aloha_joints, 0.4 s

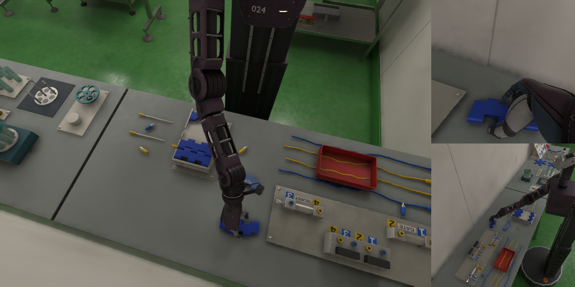R joints 39 1 -50 37 7 -27 71, 606 10 19, 12 41 -91, 96 -28 0, 33, tips 13 7 104, 13 71 105, 6 36 62, -8 34 55, -18 33 50. Torso joints 866. Base. Camera 706 -48 808, -43 -8 -90, -15 99 -2
[0.677, 0.015, -0.865, 0.651, 0.128, -0.476, 1.241, 0.42, 0.013, 0.007, 0.104, 0.013, 0.071, 0.105, 0.006, 0.036, 0.062, -0.008, 0.034, 0.055, -0.018, 0.033, 0.050, 0.866, 0.000, 0.000, 0.000]

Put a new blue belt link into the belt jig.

[0.683, -0.004, -0.862, 0.592, 0.119, -0.434, 1.243, 0.42, 0.013, 0.008, 0.105, 0.013, 0.070, 0.105, 0.006, 0.036, 0.062, -0.008, 0.035, 0.055, -0.018, 0.033, 0.049, 0.866, 0.000, 0.000, 0.000]
